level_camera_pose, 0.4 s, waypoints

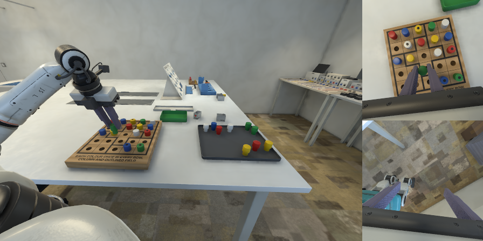R 422 101 -146, 0 100 0, 71 0 -70, 128. L -270 265 467, 4 94 34, 99 0 -10, 26. Base. Head 45 28. Camera 376, 0 46 89, 100 0 0
R605525214500600500571500430128 L432566367504594534599500490026 B500500500 E500500

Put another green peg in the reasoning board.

R606525213 L423569367503594534600500493017
